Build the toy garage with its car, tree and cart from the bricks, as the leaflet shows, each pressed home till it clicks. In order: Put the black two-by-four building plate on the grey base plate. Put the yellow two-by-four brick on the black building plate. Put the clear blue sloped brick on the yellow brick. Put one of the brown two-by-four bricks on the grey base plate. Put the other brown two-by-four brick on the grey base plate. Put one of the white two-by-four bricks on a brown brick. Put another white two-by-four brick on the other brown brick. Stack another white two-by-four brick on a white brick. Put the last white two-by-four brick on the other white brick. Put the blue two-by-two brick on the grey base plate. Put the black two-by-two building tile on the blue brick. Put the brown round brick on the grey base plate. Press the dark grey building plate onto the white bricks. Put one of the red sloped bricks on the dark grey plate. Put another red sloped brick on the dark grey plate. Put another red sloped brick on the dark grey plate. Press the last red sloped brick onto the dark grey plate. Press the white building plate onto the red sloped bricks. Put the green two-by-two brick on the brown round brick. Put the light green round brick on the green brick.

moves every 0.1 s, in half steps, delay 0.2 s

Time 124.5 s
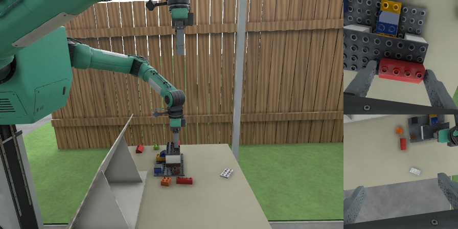C517 R504508445499600500500500600110e467465361 L499612498499600500504500600072e450526571

L498450499e502474505
L498458499
L498476499
L499490497
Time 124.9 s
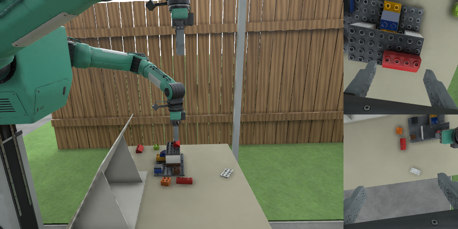C517 R504508445499600500500500600110e467465361 L499603498500600500504500600072e450522573

L499496497
hold
hold
B500500501
B500500508
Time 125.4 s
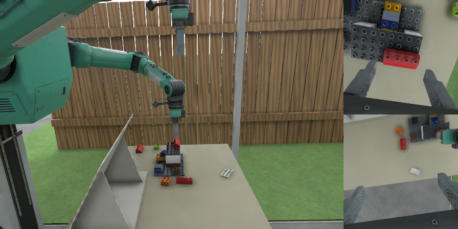C517 R504508445499600500500500600110e467465361 L499601498499600500504500600072e450520573

B500500521
B500500536
B500500549
B500500559
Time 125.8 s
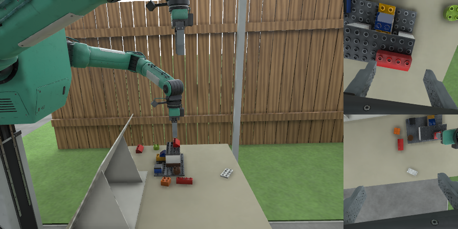C517 R504508450499600500496500600110e469465364 L497601503499600500500500600072e446520576

B500500567
B500500574
B500500575
B500500573
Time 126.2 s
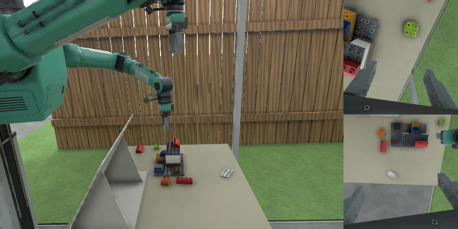C517 R500508476499600500478500598110e481465383 L484601527499600500482500598072e423520588

B500500568
B500500559
B500500548
B500500535
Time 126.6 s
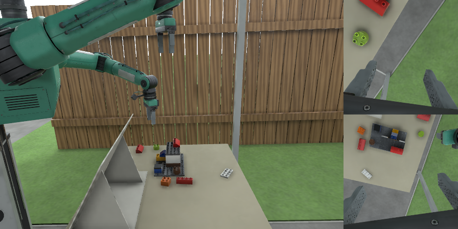C517 R489508508499600499457500590110e493465415 L462601553500600500460500592072e385520600

B500500521
hold
hold
hold
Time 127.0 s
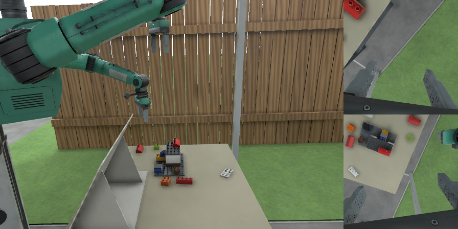C517 R484508516499600499450500587110e494465424 L454601560500600500454500589072e375520601

hold
hold
L498502490500494500500
L496506479500484500500
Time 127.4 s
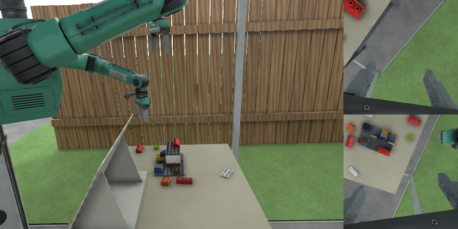C517 R485508516499600499451500587110e494465425 L454601560499600500454500589072e374520601

L493514460500470500500
L490522446500456500500
R500498496 L486530429501442498500
L485536418501432498460
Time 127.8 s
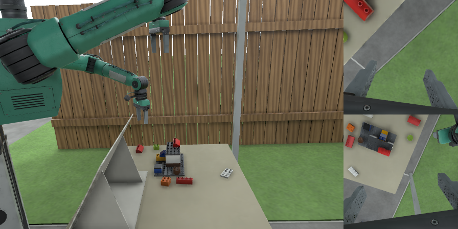C517 R485508516499600499451500587110e494465425 L453604553499600500437500578072e376524600

L485538411500428500460e534542475
L485538411500428500460
L486534420500432500500
L486532431500442500500
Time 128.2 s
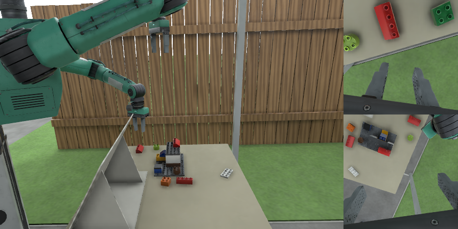C517 R485508516499600499451500587110e494465425 L450611538500600500410500543032e381530596

L490528452500458500500
L493526469501474498500
L497522486
L498514495
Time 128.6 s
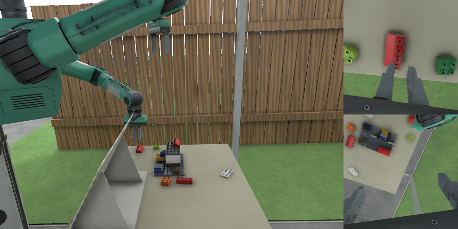C517 R485508516499600500451500587110e494465425 L448618525500600500400500508019e385540591

L500506500500500500500
hold
hold
hold
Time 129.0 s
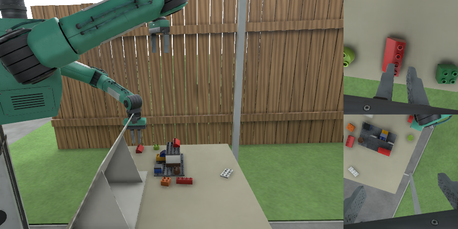C517 R485508516499600500451500587110e494465425 L448621524500600500400500505019e385542589

L503506493500502500500
L508514490500504500500e515502491
L508518492
L504516495
L500514496
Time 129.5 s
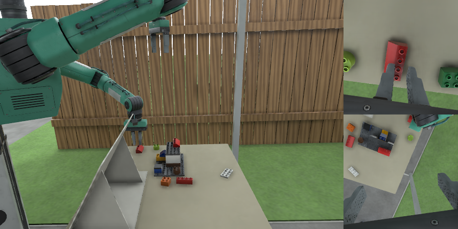C517 R485508516499600500451500587110e494465425 L450623523500600500400500506019e387543588

L499508497
L498502499
L498500499500500500481
hold
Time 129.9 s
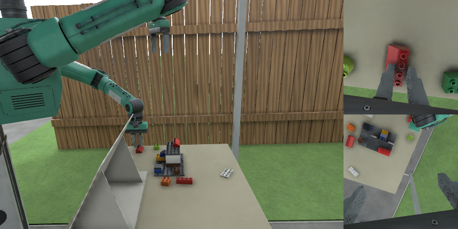C517 R485508516499600500451500587110e494465425 L450626523500600500400500506019e388544587

hold
hold
L501496498
L501486498
L501472498
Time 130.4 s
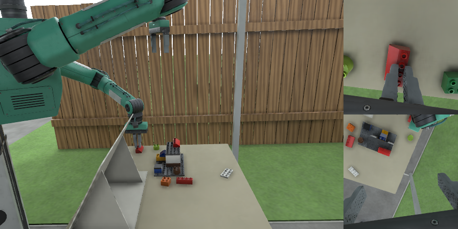C517 R485508516499600500451500587110e494465425 L449626523500600500400500506009e387544587

L506456492
L517448481
L540444461e552480480
L563446442e575484462
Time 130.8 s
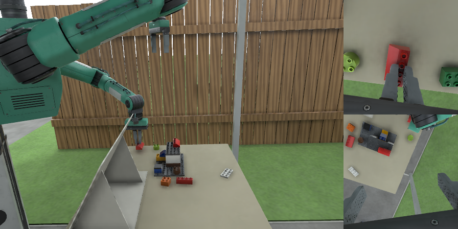C517 R485508516499600499451500587110e494465425 L451619522500600500400500506009e388542588

L578452427500500500500e587490443
L585456421e590492431
L589458418498498499500e587490426
L587460417e583488420
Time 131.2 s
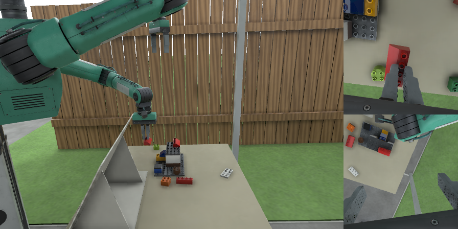C517 R485508516499600499451500587110e494465425 L464609510500600500400500506009e402539581

L586460419
L585460421
L576468428
L565476438
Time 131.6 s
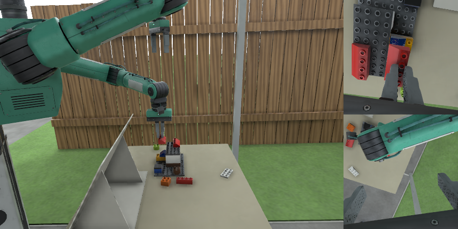C517 R485508516499600500451500587110e494465425 L483601493499600500400499505009e419536564

L543494459
L525508478e519498465
L508514490
L501512498
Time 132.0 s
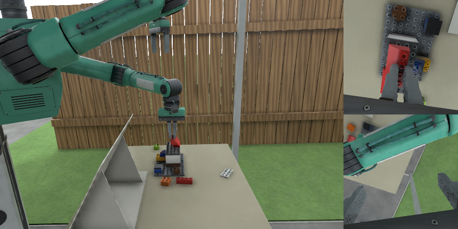C517 R485508515499600500451500587110e494465425 L496598481500600500400500505009e430535549

hold
hold
hold
hold
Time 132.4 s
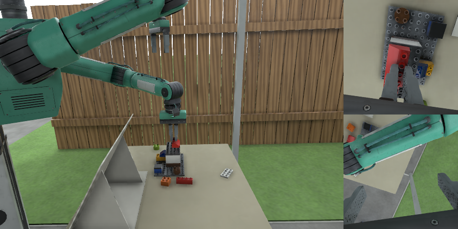C517 R485508516499600500451500587110e494465425 L496600481500600500400500505009e430535547

hold
L497498501
L497498503
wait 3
L501502503500498500500
L502506505
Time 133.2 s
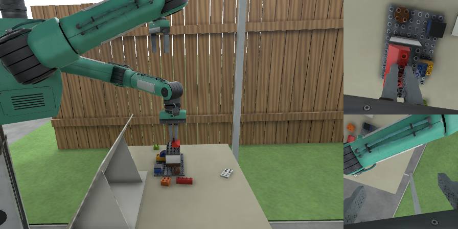C517 R485508516499600500451500587110e494465425 L496600481500600500400500505009e430535547

L503512503
L499518502
L497524501
L498526504
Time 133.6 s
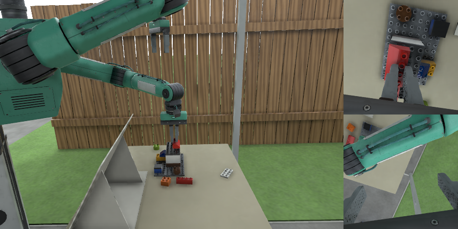C517 R485508516499600500451500587110e494465425 L497602482500600500400500505009e430536547

L498520504
L497512503
L497502501
L496496500
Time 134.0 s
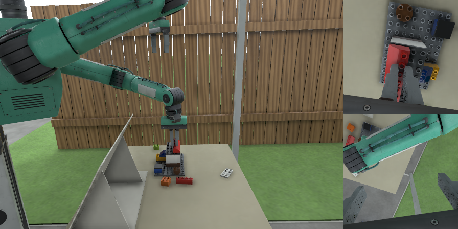C517 R485508516499600500451500587110e494465425 L497607482500600500400500505009e429539546

L496504498
L498514499
L498522499
L498528499
L498532499
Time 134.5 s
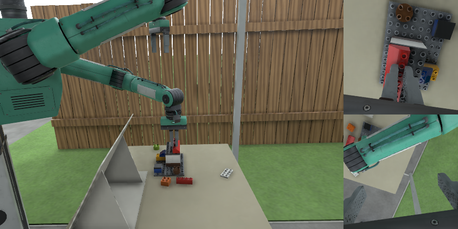C517 R484507516499600500451500587110e494465425 L497607483500600500400500505009e429539546

L498532499
L498536499
L498538499
hold
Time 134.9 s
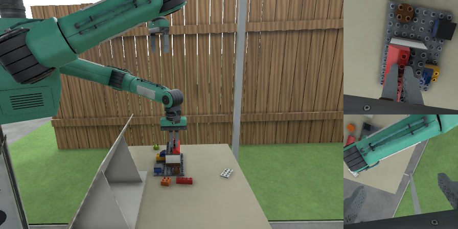C517 R484508516499600500451500587110e494465425 L497608482501600500400501505009e429540545

hold
L498520499e500502500
L498504499499498502510
L498500499499498502509
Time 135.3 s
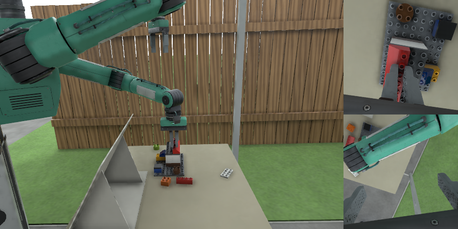C517 R484508516499600500451500587110e494466425 L497608482501600500400501505009e429539545

L496500498500500500500
hold
L496494500
L497482501
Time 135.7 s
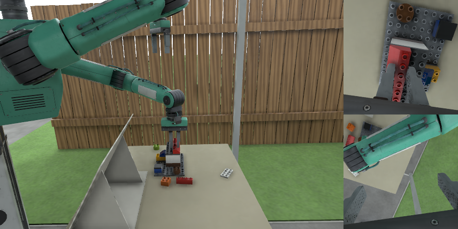C517 R486508516499600500451500587110e494466425 L497609482500600500400500504018e430539546

L497470501
L496462505500508500500
L493462512500518500500
L484474528503536499500
